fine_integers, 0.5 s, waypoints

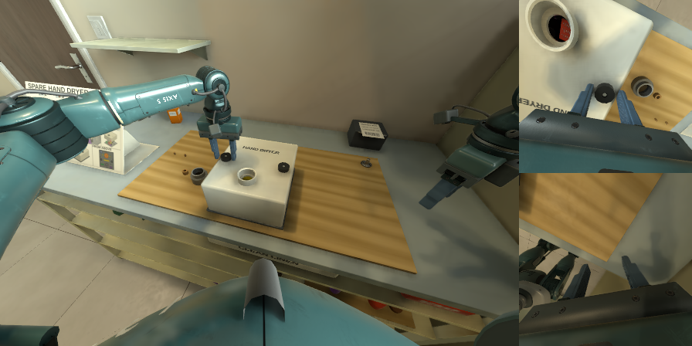R 346 -360 207, 1 0 -100, 47 -88 0, 58. L 544 116 155, 1 0 -100, 12 99 0, 43. Base. Head 1 43. Camera 112 1 483, 73 1 -68, 2 -100 0
34606,-36042,20671,-30496,-7534,-130,5775,54433,11612,15477,1843,31277,-47,4312,0,0,0,180,7500

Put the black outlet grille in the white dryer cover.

50883,-39749,15469,-30893,-2025,-4096,2979,45433,22541,19554,-5602,30772,-18,4312,0,1,-1,185,7500
